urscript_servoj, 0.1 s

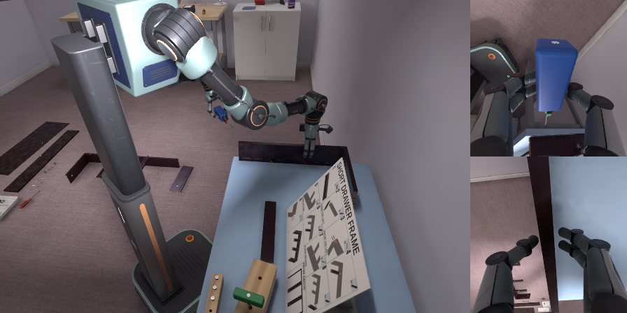R joints 28 11 55 9 -84 137, 555 -335 919, -1 0 -100, -80 -60 1, 31, tips 0 -25 145, 12 23 147, -12 23 147. L joints 18 7 61 26 -73 153, 539 230 883, 14 -30 -94, 93 -29 23, 35, tips 0 29 146, 12 -23 144, -12 -23 145. Torso joints 935. Base. Camera -325 -888 1693, 51 60 -62, 74 -67 -4
servoj([0.4932, 0.1846, 0.9528, 0.1617, -1.4591, 2.3867]) # right
rq_move(192) # right
set_thumb([0.000, -0.025, 0.145]) # right
set_index([0.012, 0.023, 0.147]) # right
set_middle([-0.012, 0.023, 0.147]) # right
servoj([0.3213, 0.1264, 1.0648, 0.4512, -1.2772, 2.6690]) # left
rq_move(184) # left
set_thumb([0.000, 0.029, 0.146]) # left
set_index([0.012, -0.023, 0.144]) # left
set_middle([-0.012, -0.023, 0.145]) # left
set_torso([0.935])
set_base([0.000, 0.000, 0.0000])

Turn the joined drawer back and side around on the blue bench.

servoj([0.4917, 0.1850, 0.9545, 0.1618, -1.4595, 2.3868]) # right
rq_move(178) # right
set_thumb([0.000, -0.028, 0.145]) # right
set_index([0.012, 0.027, 0.147]) # right
set_middle([-0.012, 0.027, 0.147]) # right
servoj([0.3195, 0.1273, 1.0701, 0.4526, -1.2803, 2.6701]) # left
rq_move(215) # left
set_thumb([0.000, -0.011, 0.128]) # left
set_index([0.012, 0.009, 0.128]) # left
set_middle([-0.012, 0.010, 0.128]) # left
